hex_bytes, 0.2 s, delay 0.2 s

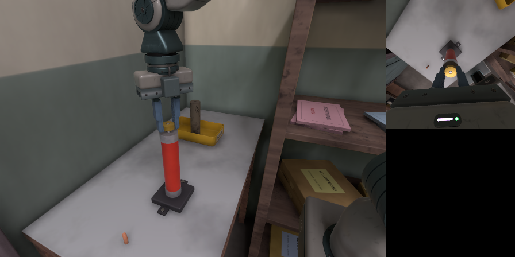R -61 197 407, 0 100 0, 89 0 45, 27. Camera 424, -1 46 89, 100 1 0

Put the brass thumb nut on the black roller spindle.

7FD7FD8047F3810DB5D7E
